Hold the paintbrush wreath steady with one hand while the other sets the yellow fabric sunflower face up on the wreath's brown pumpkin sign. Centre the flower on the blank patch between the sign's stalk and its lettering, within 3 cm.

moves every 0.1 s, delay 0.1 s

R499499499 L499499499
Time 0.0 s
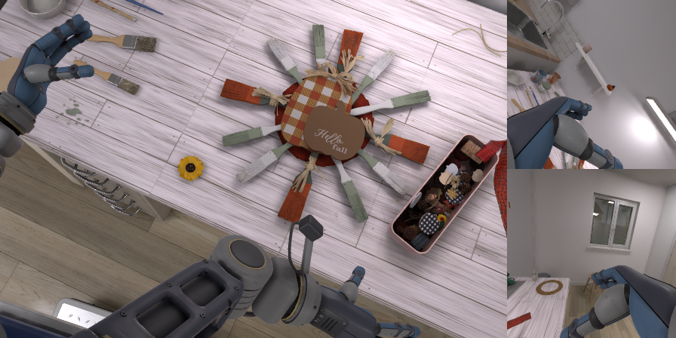C572 R548677260569567528555476420080t513490603i518589604m503590605r489590602e456598226 L447660344592483534528471409081t513510603i518411604m503411605r489410602e393600256

Lm500501500
Li498500500m500516499r500509501
L500499498i496500500m500537488r500536496
Li496500500m501547468r502554473
Li497500500m502536463r502545457
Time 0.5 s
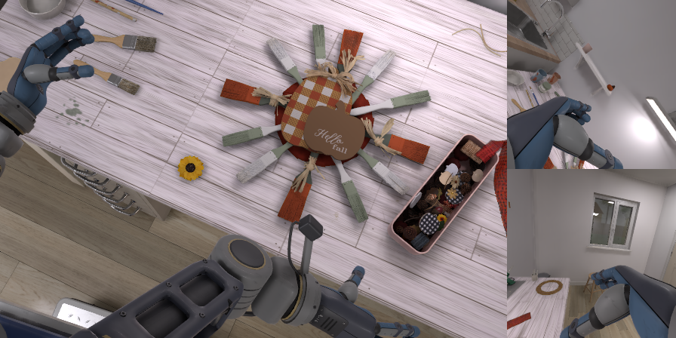C572 R548677260569567528555476420080t513490603i518589604m503590605r489590602e456598226 L447659344592483534528471409069t513510603i514411604m504447593r489446597e393600256

R500499498 Lm501517472r502522462
Lm501504488r501504480
Lm500501494r500501493
Rt500501500i500499500m500499500r500499500 Lt500499500i500501500m500500496r500499495
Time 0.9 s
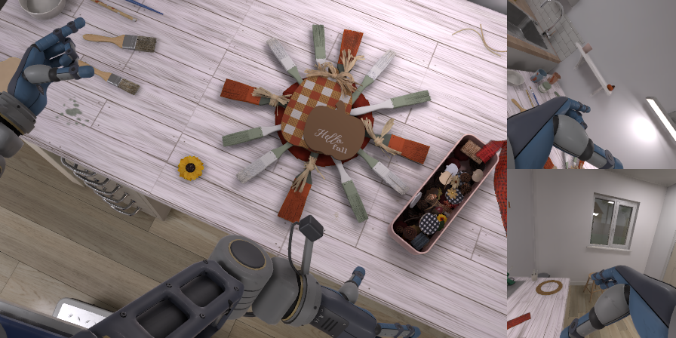C572 R548677260569567528555476420080t513490603i518589604m503590605r489590602e456598226 L447660344592483534528471409061t513511603i513411604m505463565r492467559e393600256

R500505503500497500500t500512501i500488501m500488500r500488500 L501506500500500502500t500495501i500504501m500500497
R502514509500493501500t500511501i500486501 L504516501500501505500i500504501
R504523515500488501500t500514501i500487501m500488500r500489500 L507528502501502508500
R506530521501484502500i500495500m500493500r500493500 L509539502501503511500
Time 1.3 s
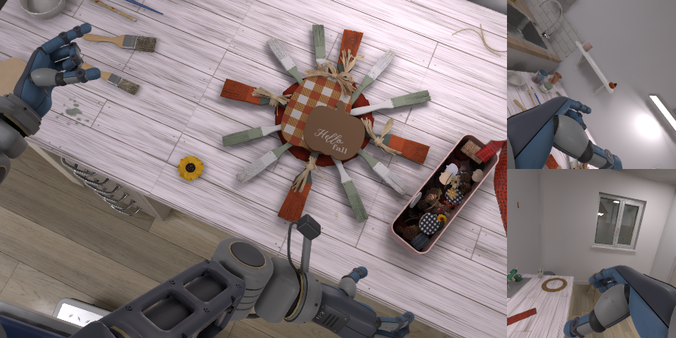C572 R549683264565568535564476426063t513501605i518575606m503578605r490578602e460599230 L449667345594490533529473408054t513506604i513415605m505463563r491466556e396601262

R506535525501482502500t500509500i500497500m500498500r500494500 L510545501500503512500
R506536525500481502500t500504500i500497500m500495500 L510545500500502512500
R506536525500481503500t500500499i500501500m500498500r500496500 L509545499500502513500
R507535526501481503500t501510499i500494499m500495499 L509545498501503513500
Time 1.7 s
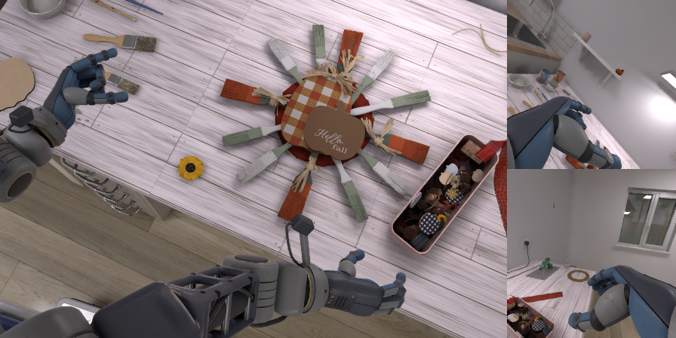C572 R551699276550570551582480447051t513508605i518572606m503573605r490572602e472603242 L454688345595508529530479407054t513506604i513415605m505463563r491466556e405608277

R507535528501481502500t500499500i500501500m500499500 L508546497501503513500
R507535528500481502500t500510500i500494500m500496500 L507546495500503513500
R507534527500481502500t499497500i500500501m500499500 L507546494500503512500e527524523
R507534527501481502500t500497500i500499500m500499500 L506546494500503512500
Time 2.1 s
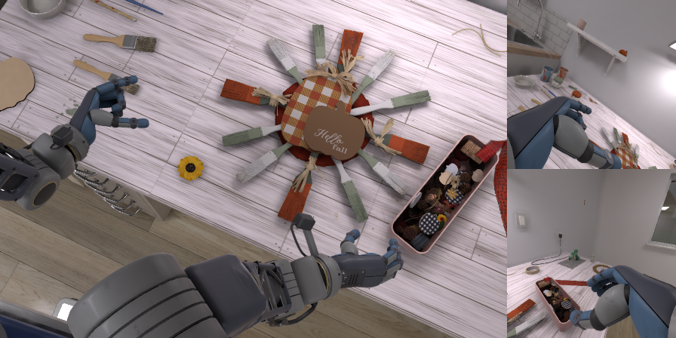C572 R554715289531571563595483472042t513514605i518568606m503569605r490570602e488613252 L457709344593526525529486405054t513506604i513415605m505463563r491466556e416618289

R507535527501481502500 L506545493501502513500
R507536527500481502500 L505545492501502513500
R507536526500481502500t500499500 L505546491500503513500
R506536525500481502500 L504546491500503513500e528532513
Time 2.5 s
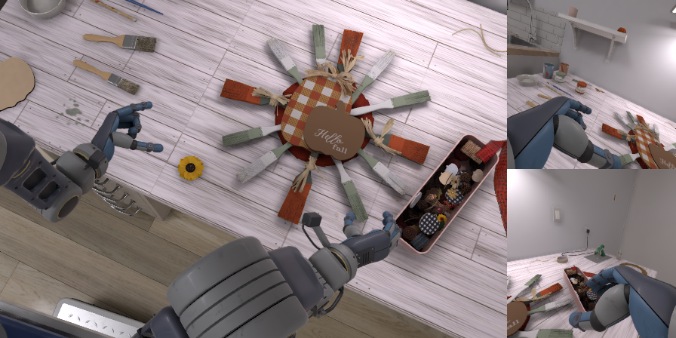C572 R557731301510571569599486500048t513509605i518569606m503570605r490570602e505626257 L460731341587544521527492404054t513506604i513415605m505463563r491466556e427631297

R506537523500481502500 L504546491500502512500e529533510
R505539523501481503500 L504545491500502512500e528535507
R504537520501483502500 L504542491500503512500
R503533516500485502500 L504537492501503511500
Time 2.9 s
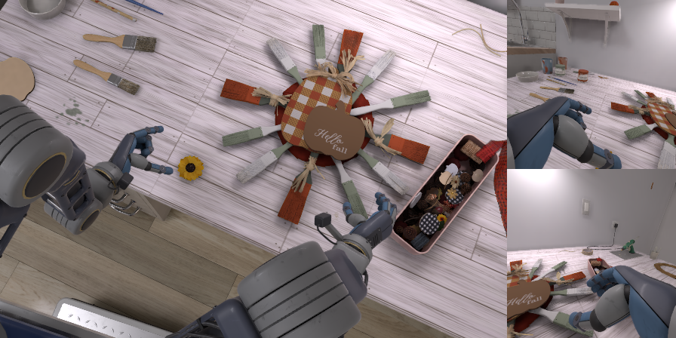C572 R559749312487571569596490528048t513509605i518569606m503570605r490570602e519643258 L461751337578559518524497403054t513506604i513415605m505463563r491466556e439645300

R501526511500488501500 L502530494501502508500
R500519508500491501500 L501522496500501506500
R500511504500495501500 L501512497
R500503501500498500500 L500504498500500501500
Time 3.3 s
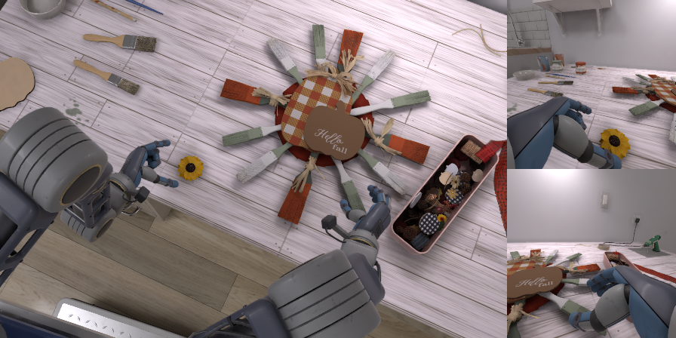C572 R559758315477571567591492541048t513509605i518569606m503570605r490570602e524652258 L462762335573566517522500403054t513506604i513415605m505463563r491466556e444653301

L499499499500500501500
hold
hold
L500499500
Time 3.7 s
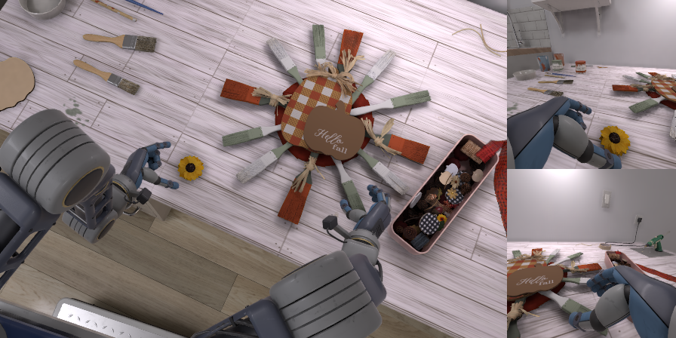C572 R559758316476571566591491541048t513509605i518569606m503570605r490570602e525653258 L462762335572567517522500403054t513506604i513415605m505463563r491466556e445653301

hold
R499498499
hold
R499498499
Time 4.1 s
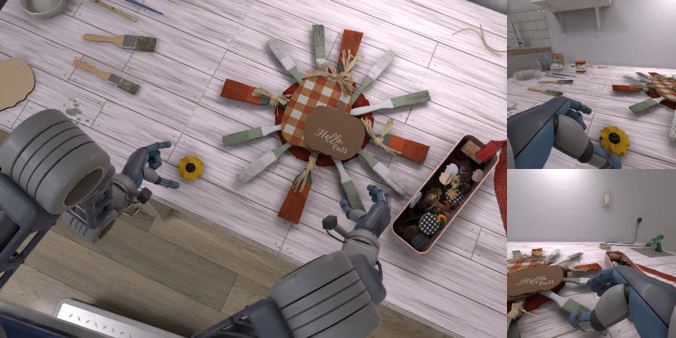C572 R559758316476571566591491541048t513509605i518569606m503570605r490570602e525653258 L462762335572567517522500403054t513506604i513415605m505463563r491466556e445653301

hold
hold
R497503505 L506502500
R496508512 L513506501
R495514515 L516511501
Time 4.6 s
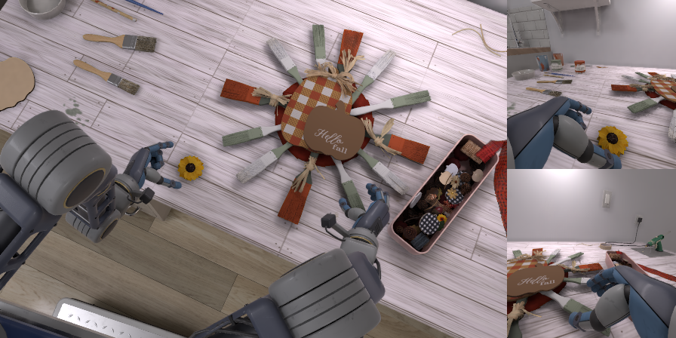C572 R558760318476571566591491541048t513509605i518569606m503570605r490570602e524655259 L465764335572567517522500403054t513506604i513415605m505463563r491466556e446655300

R495517514 L516515501e511516497
R496516511 L511516500e510517498
R497514506 L505514500e506516501
R498510501 L502509500
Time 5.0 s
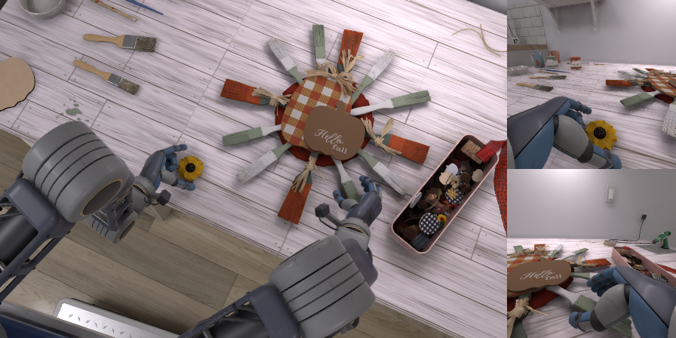C572 R557766323476571566591492541048t513509605i518569606m503570605r490570602e525660263 L470770336572567517522500403054t513506604i513415605m505463563r491466556e449660299

R499505500 L500505499
L499502499
R499500499
hold
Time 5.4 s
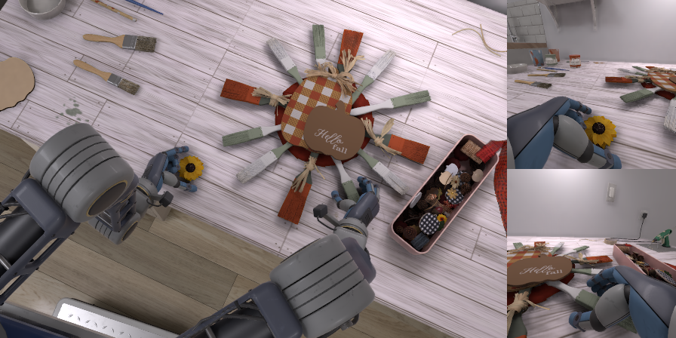C572 R557769323476571566591491541048t513509605i518569606m503570605r490570602e525663264 L470772336572567517522500403054t513506604i513415605m505463563r491466556e450663300

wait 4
L499498499
hold
hold
hold
Rt500512500i500489500m500488500r500488500 Lt500487500i500513500
hold
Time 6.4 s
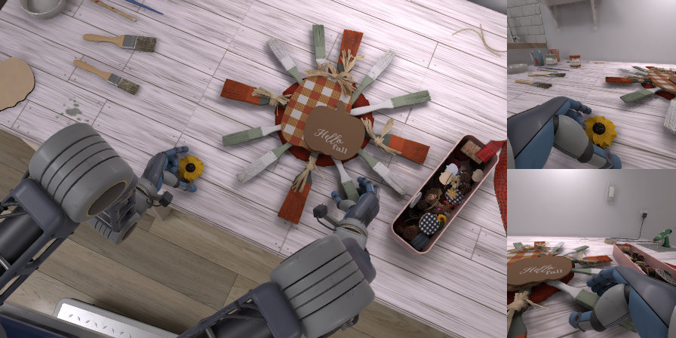C572 R557769323476571566591491541044t513511605i518567606m503567605r490568602e525663264 L470772336572567517522500403050t513503605i513418605m505463563r491466556e450663300

Rt500511500i500488500m500488500r500488500 Lt500488500i500512500
Rt500511500i500488500m500488500r500488500 Lt500499500i500502500
Rt500509500i500499500m500495500r500494500 Lt500494500i500507500m500500499r500500499
Rt500499500m500497500r500494499 Lt500489500i500511500m500500497r500500497
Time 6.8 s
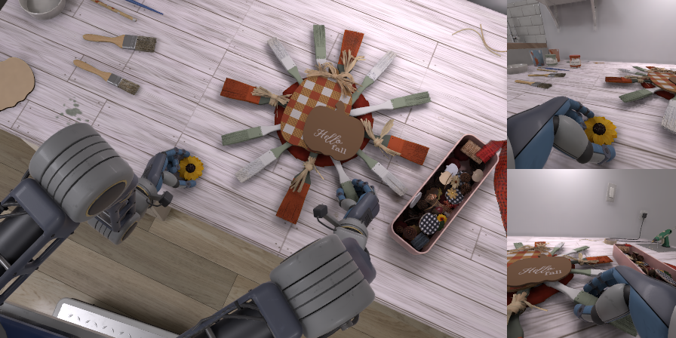C572 R557769323476571567591491541020t513522605i518556606m503554606r490554603e525663264 L470772336572567517522500403036t513494605i513428605m505463562r491466556e450663300

Rt500504498i500495498m500499499r500496500 Lt500487499i500512499
Rt500508497i500491498m500497498r500496500 Lt500488499i500512499m500500497
Lt500488499m500500497r500500498
Rt501510498 Li501512499r500500498
Rt501511497 L500497499m500500497r500500498
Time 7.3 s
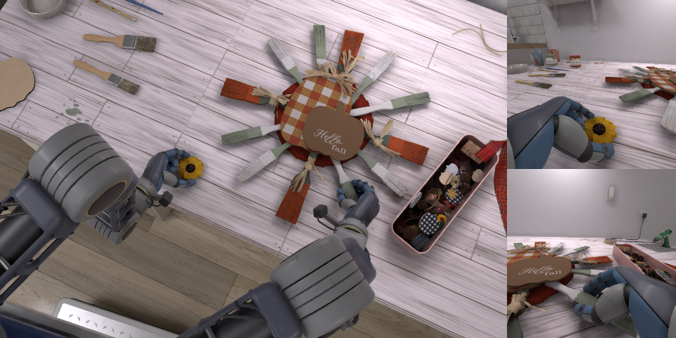C572 R557769323476571566591491541020t513522604i518554606m503554605r490550603e525663264 L470772336572567517522500403031t513491605i512431605m505463558r491466552e450663300

Rt501512497i499493498m500497499 L500491499
L502483500t500487499i501512499m500500498r500500498
L505475501m500500498
L508473501
